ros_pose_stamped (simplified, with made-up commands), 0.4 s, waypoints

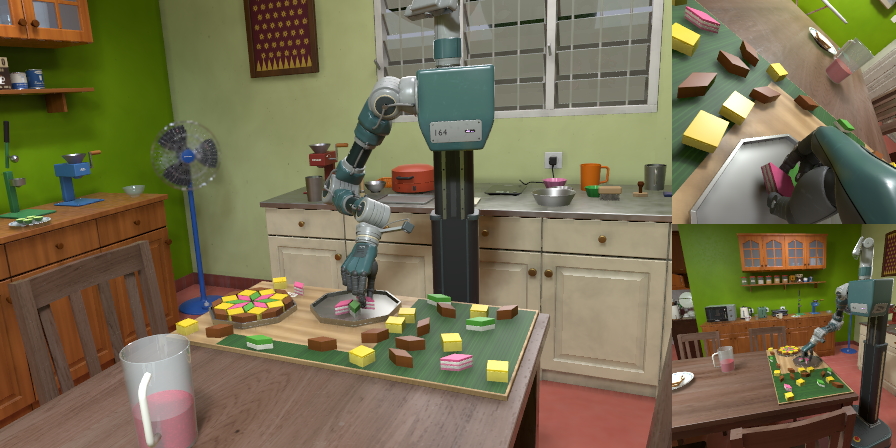R 359 -193 798, 0 0 -100, 98 -20 0, 12, tips 15 27 124, 15 65 125, 6 43 72, -10 40 63, -21 39 57. Base. Camera 1658 109 1302, -94 -27 -22, -26 96 -6
pose: {position: {x: 0.3594, y: -0.1934, z: 0.7985}, orientation: {x: -0.774, y: -0.633, z: 0.001, w: 0.000}}
gripper: {position: 0.0116}
thumb: {thumb_x: 0.0151, thumb_y: 0.0273, thumb_z: 0.1243}
index: {index_x: 0.0154, index_y: 0.0647, index_z: 0.1250}
middle: {middle_x: 0.0065, middle_y: 0.0432, middle_z: 0.0718}
ring: {ring_x: -0.0103, ring_y: 0.0401, ring_z: 0.0634}
little: {little_x: -0.0211, little_y: 0.0395, little_z: 0.0574}
base: {forward: 0.0000, left: 0.0000, turn_left: 0.000}

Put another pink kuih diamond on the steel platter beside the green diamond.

pose: {position: {x: 0.3591, y: -0.1933, z: 0.7913}, orientation: {x: -0.774, y: -0.633, z: 0.001, w: 0.000}}
gripper: {position: 0.0096}
thumb: {thumb_x: 0.0151, thumb_y: 0.0289, thumb_z: 0.1235}
index: {index_x: 0.0154, index_y: 0.0634, index_z: 0.1247}
middle: {middle_x: 0.0064, middle_y: 0.0435, middle_z: 0.0721}
ring: {ring_x: -0.0100, ring_y: 0.0403, ring_z: 0.0639}
little: {little_x: -0.0210, little_y: 0.0395, little_z: 0.0577}
base: {forward: 0.0000, left: 0.0001, turn_left: 0.000}
